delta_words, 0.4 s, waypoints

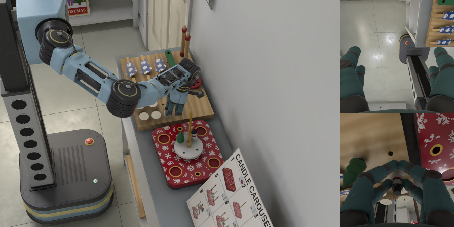R 60 1415 1229, -21 98 0, -1 0 -100, 0, tips 19 -4 131, 19 8 131, -19 15 131, -19 -15 131. L -112 1155 1723, 0 100 0, 23 0 -97, 112, tips 19 66 131, 19 -66 131, -19 -66 131, -19 66 131. Base. Camera 1475, 3 76 65, 100 -4 0

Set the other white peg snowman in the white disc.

R left 1 up 23t500503499i500496498m500496499r500504499 L right 0 tipaway 0 B500500500
